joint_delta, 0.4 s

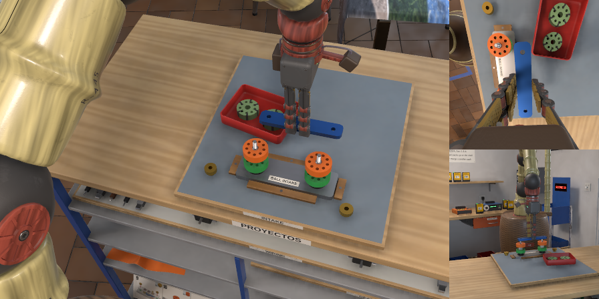R joints 8 17 32 85 0 46 -104, 621 -83 147, 1 0 -100, 99 11 1, 29. Torso joints 259. Camera 9 -295 868, 53 34 -78, 44 -90 -9

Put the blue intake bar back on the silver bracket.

R498440524571500473502491
